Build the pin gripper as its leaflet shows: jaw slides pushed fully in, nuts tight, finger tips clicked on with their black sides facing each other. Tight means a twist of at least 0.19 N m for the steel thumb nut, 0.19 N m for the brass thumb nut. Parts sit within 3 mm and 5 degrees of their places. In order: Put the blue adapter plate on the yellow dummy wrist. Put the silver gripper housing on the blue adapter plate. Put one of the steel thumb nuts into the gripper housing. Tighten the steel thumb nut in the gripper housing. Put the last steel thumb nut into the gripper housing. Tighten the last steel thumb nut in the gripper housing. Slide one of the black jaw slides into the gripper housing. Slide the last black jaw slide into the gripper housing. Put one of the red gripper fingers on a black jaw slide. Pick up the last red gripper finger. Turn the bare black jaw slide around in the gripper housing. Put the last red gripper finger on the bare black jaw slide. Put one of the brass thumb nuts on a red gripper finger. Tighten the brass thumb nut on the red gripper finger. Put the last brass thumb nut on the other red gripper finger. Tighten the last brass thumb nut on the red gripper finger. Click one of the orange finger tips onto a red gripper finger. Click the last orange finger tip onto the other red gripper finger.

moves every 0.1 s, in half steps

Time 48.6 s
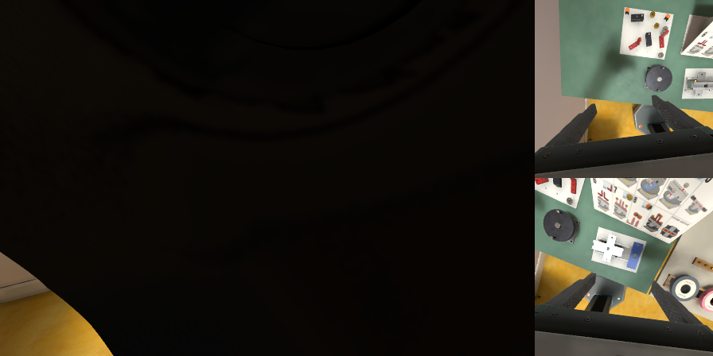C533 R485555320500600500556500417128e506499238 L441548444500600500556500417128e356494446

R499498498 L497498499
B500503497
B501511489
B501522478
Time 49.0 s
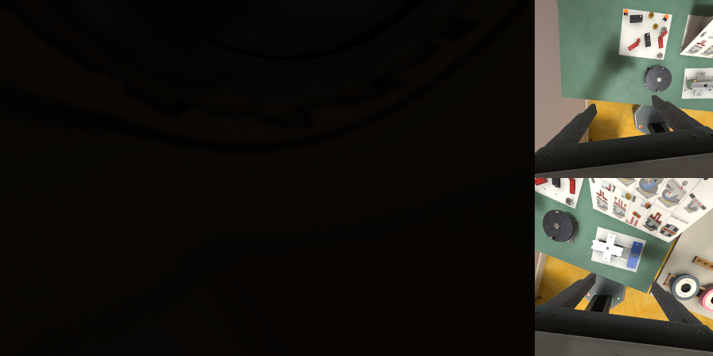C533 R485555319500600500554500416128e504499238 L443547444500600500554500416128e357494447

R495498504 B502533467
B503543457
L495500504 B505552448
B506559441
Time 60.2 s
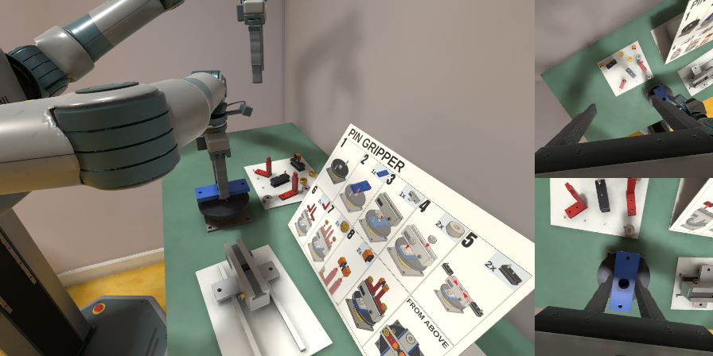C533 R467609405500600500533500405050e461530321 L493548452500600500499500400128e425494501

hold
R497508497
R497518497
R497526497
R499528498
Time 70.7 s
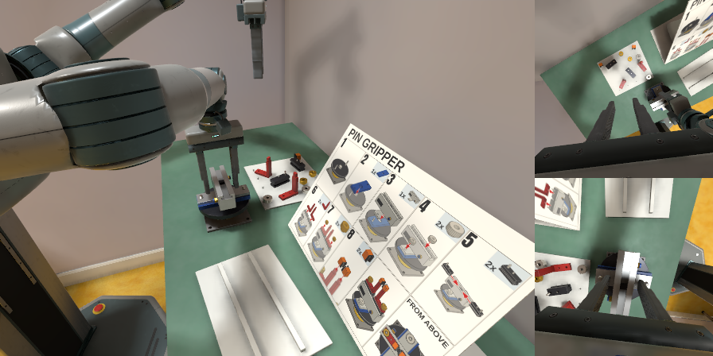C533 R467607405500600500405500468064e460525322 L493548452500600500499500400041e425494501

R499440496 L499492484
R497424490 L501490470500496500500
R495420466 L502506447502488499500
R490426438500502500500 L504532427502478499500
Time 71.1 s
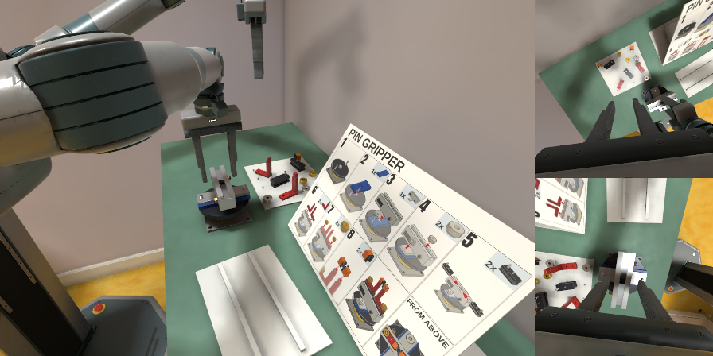C533 R467596403500600500405500468064e459519320 L493548448500600500502500400041e426493499

R488436405500506500500 L506566410500462500500
R484448379500510500500e487460384 L508592403500448500500e546514453
R483458363500514500500e482466367 L507610405499438498500
R479468353500516500500e476474361 L504622410499434498500
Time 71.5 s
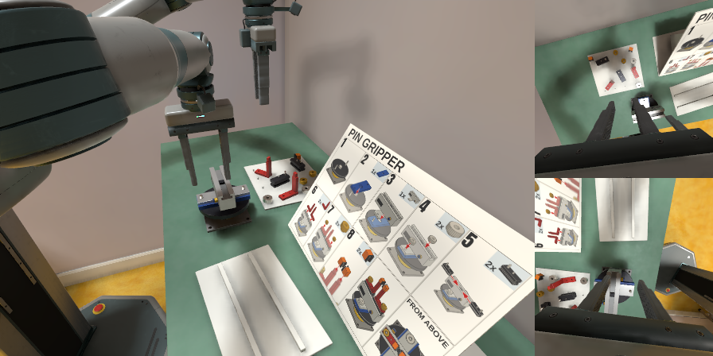C533 R466589385501600500404501473064e458512303 L495562433500600501529501404041e433494493

R478476349501516502500e469486354 L503628419499432498500
R478484349499516503500e464492356 L504636427497430499500
R479490347499516503500 L504640436497430499500
R479494347498516501500 L503644444497430499500
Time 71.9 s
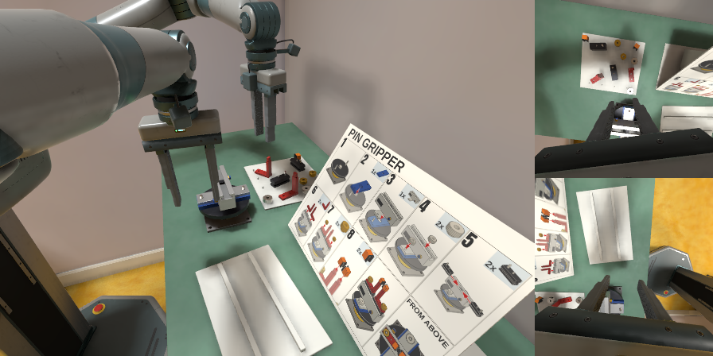C533 R463586362500600501402500481064e453510281 L496583422500600500561500421041e440499486

R479500347498516501500 L501646458500432500500
R478504347498516501500 L500646466500438500500e543562463
R479510351499516503500 L499636477500452500500
R480514355499514503500e423520374 L498624486499468498500
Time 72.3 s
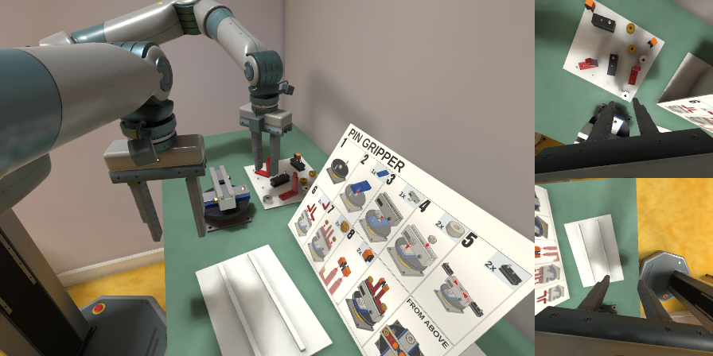C533 R461587338500600500401500490064e443512258 L497605417499600501583501444041e447508481

R482520367498512501500 L498604492499482498500
R482524382498510501500 L497584497
R484528404 L497562499
R488530426500506500500 L497542499
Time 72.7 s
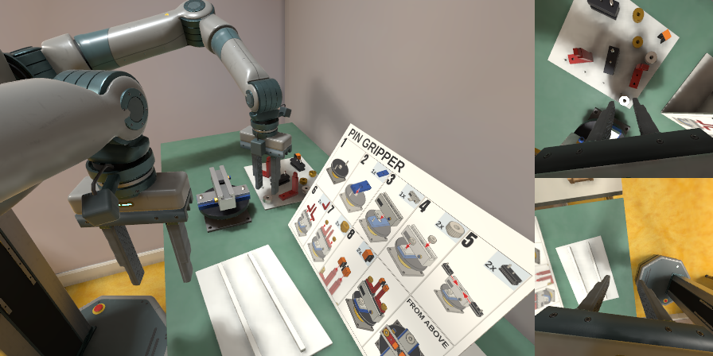C533 R459591320500600500400500495064e432516241 L497619416500600500586501449041e450516479

R490530451 L498524501
R495526470
R496518487
hold
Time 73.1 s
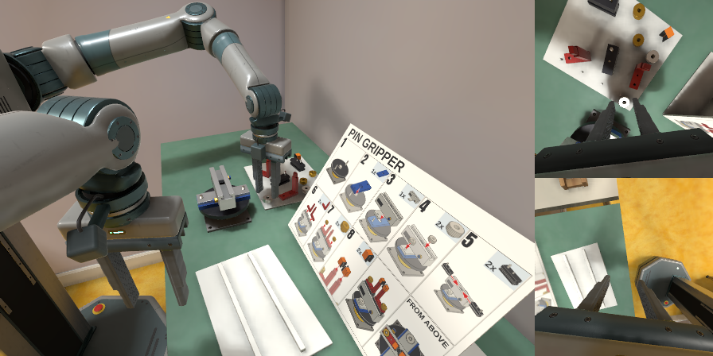C533 R458595315500600500400500496064e428519236 L497621416500600500586500449041e450518479

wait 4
R498498501
R499498503
L496496501
hold
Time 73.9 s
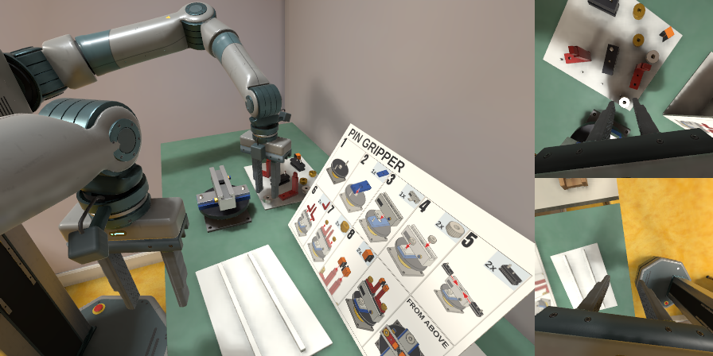C533 R458595315500600500400500496064e428520236 L497621416500600500586500449041e450518479

R497498503
hold
hold
hold
L499514498
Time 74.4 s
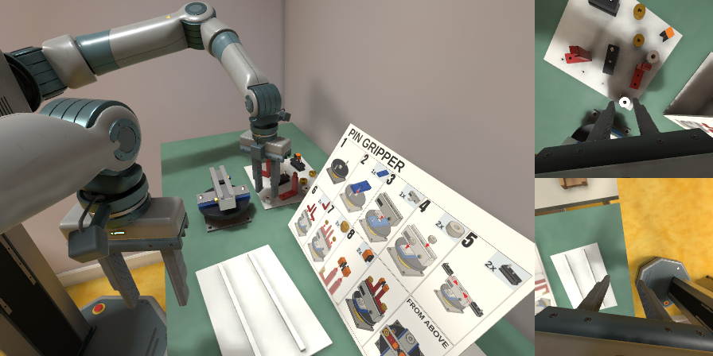C533 R458595316500600500400500496064e428520236 L497621417500600500586500449041e450518479

L501528497
L501536497
L500534500
Le506512492
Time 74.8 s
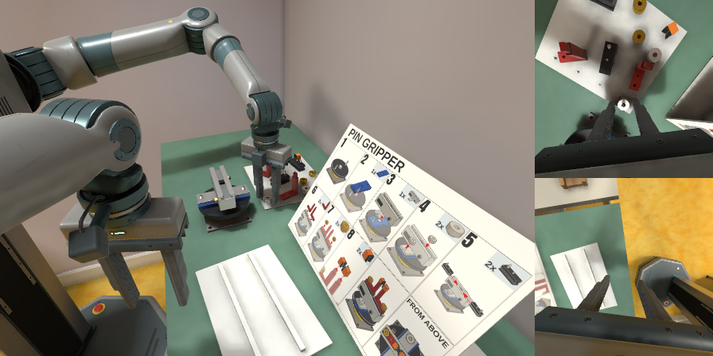C533 R458595316500600500400500496064e428520236 L497626416500600500586500449041e451521478

R498498501 L498512501
hold
hold
L498498501
hold
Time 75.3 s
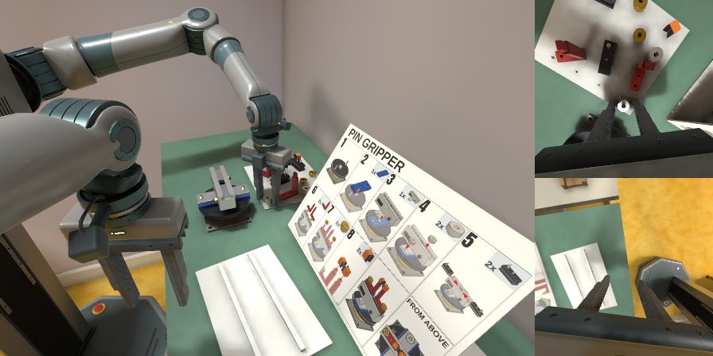C533 R458595316500600500400500496064e428520236 L497627416500600500586500449041e451521477

L498498501500500500460
hold
L498498501
hold
L498494501
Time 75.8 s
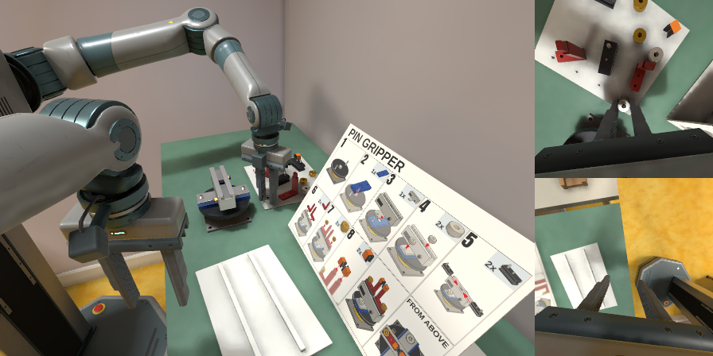C533 R458595316500600500400500496064e428520236 L497627416500600500586500449025e451521477

L498478501
L496454499
L489424497500498500500
L477398495500496500500e481442513
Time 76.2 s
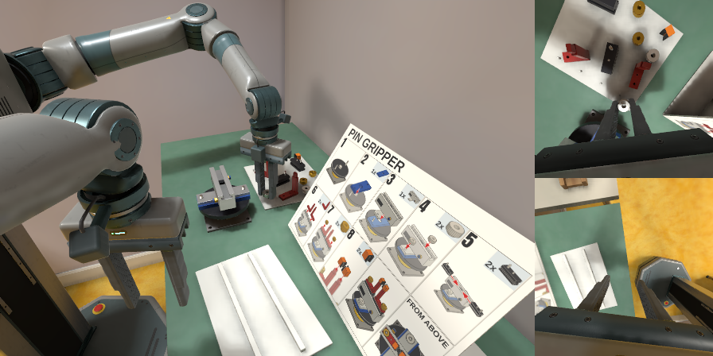C533 R458595316500600500400500496064e428520236 L496620416500600500586500449025e450518478

L458382488500494500500e477428512
L439376480500494500500e472422511
L417386472500494500500e470424512
L398398466501492502500e471430507
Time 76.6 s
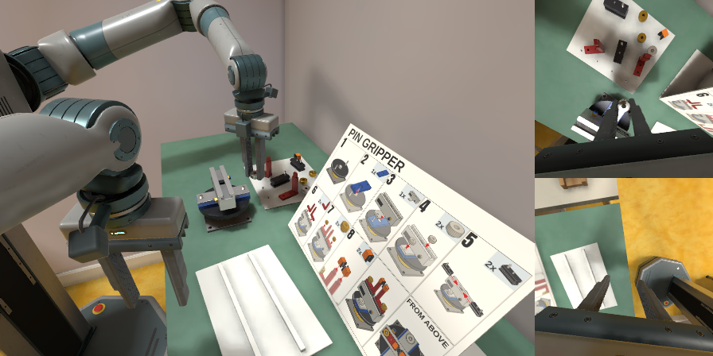C533 R458595316500600500400500496064e428520236 L487602412501600500588499452025e446506481

L383420463501492502500e472436505
L371438458501492502500e477444499
L371460458501492502500e483452493
L373478459e491462484
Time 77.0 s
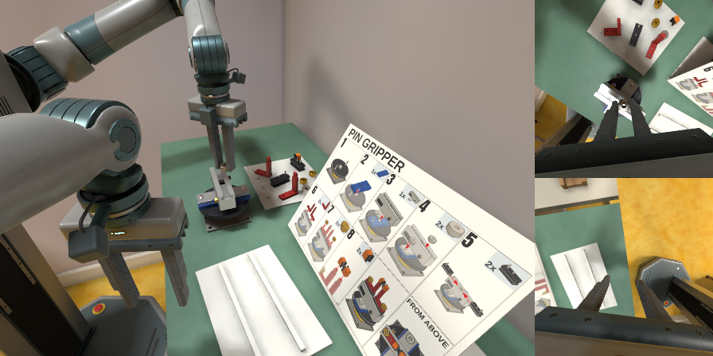C533 R458595316500600500400500496064e428520236 L469593406501600501590499456025e442496481

L389498463499494503500e500476479
L406516470
L434536479
L460554488
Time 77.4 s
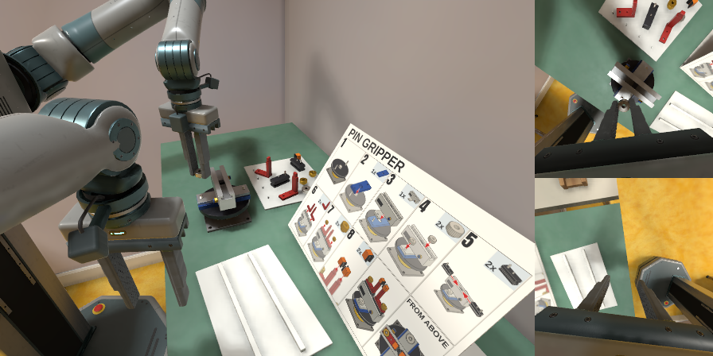C533 R458595316500600500400500496064e428520236 L455595401500600500591500458025e442493478

L480560496
L491560499
L496546499
L496534501
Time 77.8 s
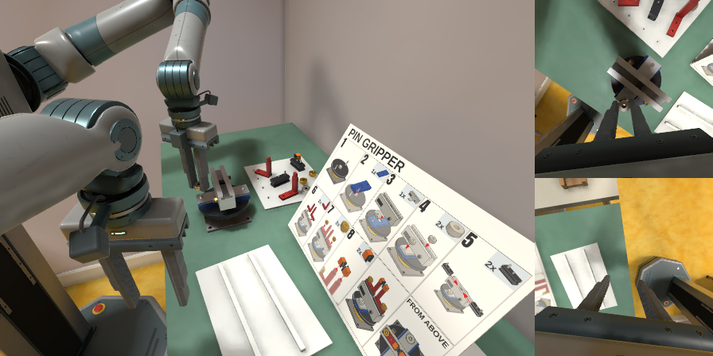C533 R458595316500600500400500496064e428520236 L454604401500600500591500458025e445499476

hold
L498508501
L498502501
hold
hold
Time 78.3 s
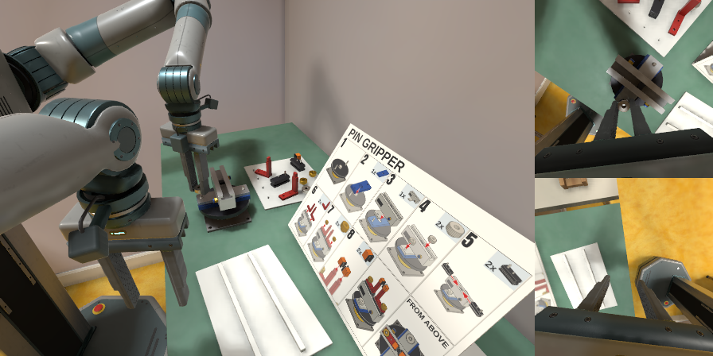C533 R458595316500600500400500496064e428520236 L454606401500600500591500458025e446500476

L498506501
L498512501
L498518501
L498518501
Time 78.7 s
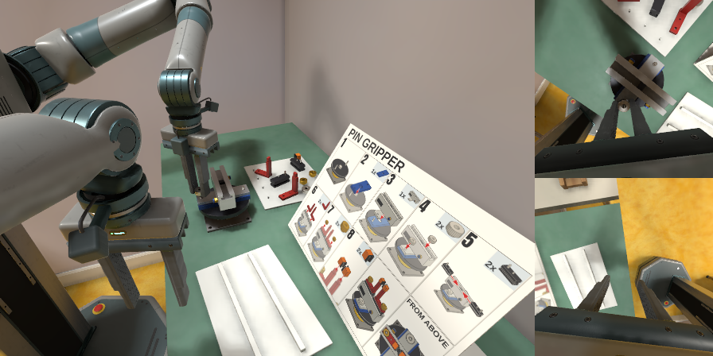C533 R458595316500600500400500496064e428520236 L454608401500600500591500458025e447501476

L498514501
hold
hold
L498500501
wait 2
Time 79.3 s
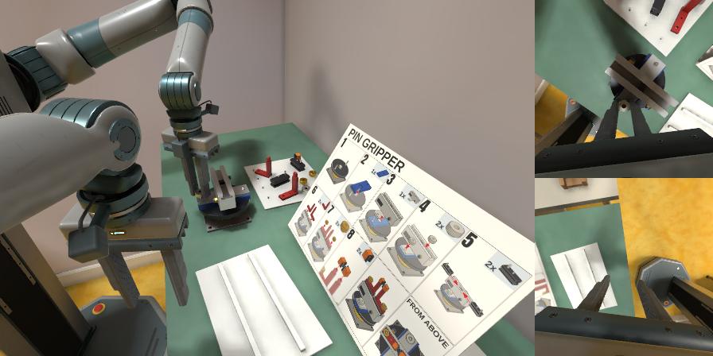C533 R458595316500600500400500496064e428520236 L454609401500600500591500458025e447502476

L498500501500546500500e501502497
L498500501500592500500
L498500501500632500500
L498500501500648500500e504516505
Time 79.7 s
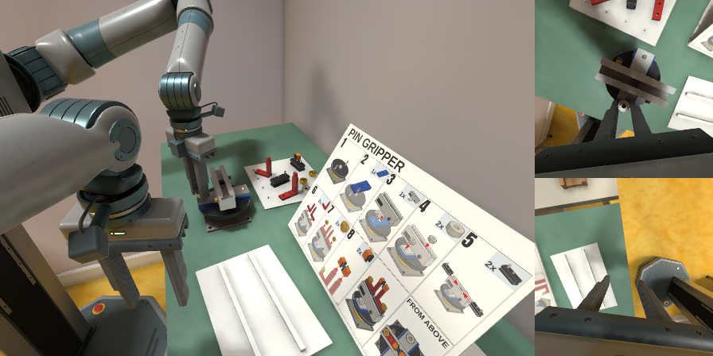C533 R458595316500600500400500496064e428520236 L454609401500600500570500429025e447503476

L498500501500654500500
L498500501500656500500e504514505
L498500501500656500500
L498500501500656500500e502514508
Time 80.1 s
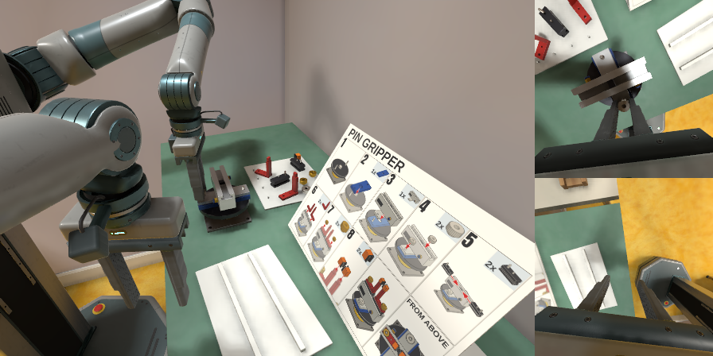C533 R458595316500600500400500496064e428520236 L454609401500600500495500400025e447505477

L498500501500656500500
L498500501500656500500e502512506
L498500501500656500500
L498500501500656500500e502512506
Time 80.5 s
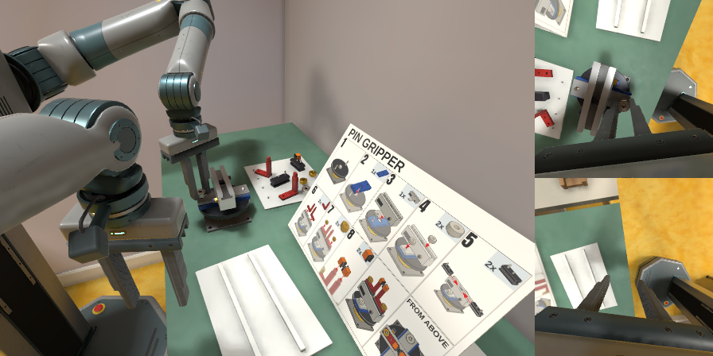C533 R458595316500600500400500496064e428520236 L454609401500600500423500436025e448507478

L498500501500656500500
L498500501500656500500e502512506
L498500501500656500500
L498500501500656500500e503512501
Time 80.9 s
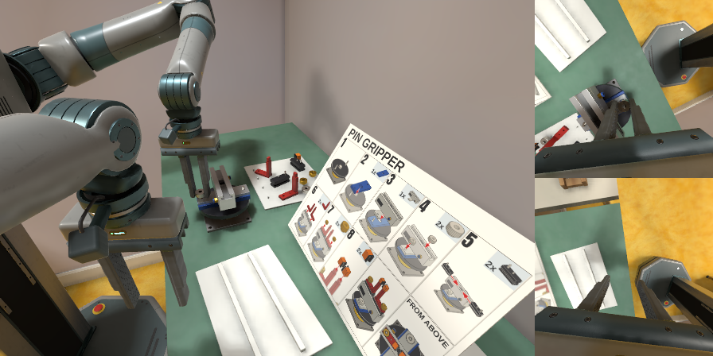C533 R458595316500600500400500496064e428520236 L454609401500600500401500514025e448509479

L498500501500656500500
L498500501500656500500e503510501
L498500501500656500500
L498500501500656500500
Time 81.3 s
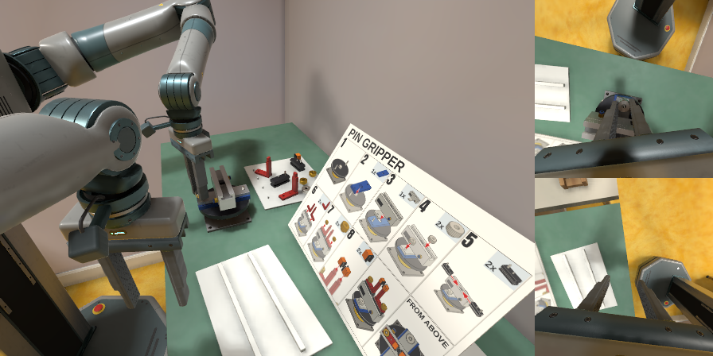C533 R458595316500600500400500496064e428519236 L454610401500600500444500583025e448510479

L498500501500656500500e503512501
L498500501500656500500
L498500501500656500500
L498500501500656500500e502510499
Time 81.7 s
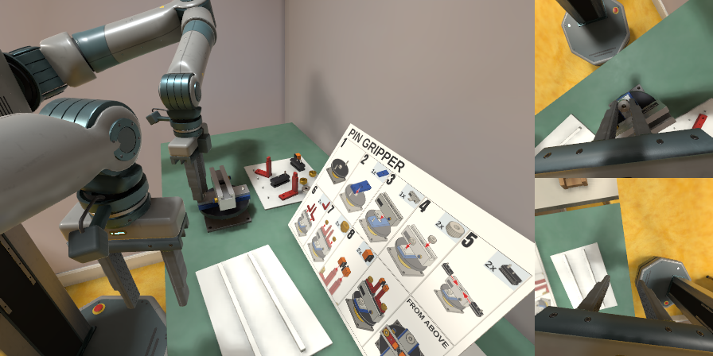C533 R458595316500600500400500496064e428520236 L454610401500600500524500597025e448512480

L498500501500658500500
L498500501500650500500
L498500501500610500500e502506499
L498500501500566500500
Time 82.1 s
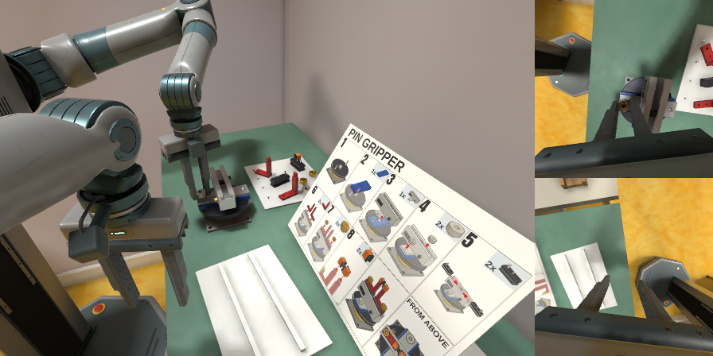C533 R458595316500600500400500496064e428520236 L454610401500600500585500552025e448513480

hold
hold
hold
hold
